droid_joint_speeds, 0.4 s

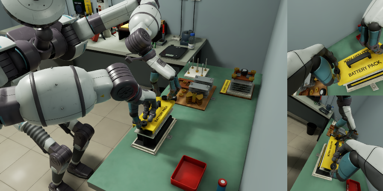R joints 144 50 -104 104 119 -55 -32, 725 -114 145, 0 -1 -100, 21 98 -1, 32, tips 21 32 153, 34 84 155, 9 84 154. L joints 151 41 -109 119 66 -75 86, 728 81 146, 1 2 -100, -100 -6 -1, 31, tips 22 -32 153, 33 -84 154, 9 -84 154. Torso joints 267. Base. Camera 1040 -680 674, -40 74 -54, 89 45 -5

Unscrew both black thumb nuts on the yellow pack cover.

[0.38, 0.02, -0.41, 0.38, -1.02, 0.32, 1.95, 0.74, 0.000, 0.000, 0.000, 0.000, 0.000, 0.000, 0.000, 0.000, 0.000, -0.07, 0.23, 0.05, -0.10, 0.40, 0.72, -1.48, 0.74, 0.000, 0.000, 0.000, 0.000, 0.000, 0.000, 0.000, 0.000, 0.000, 0.001, 0.000, 0.000, 0.000]
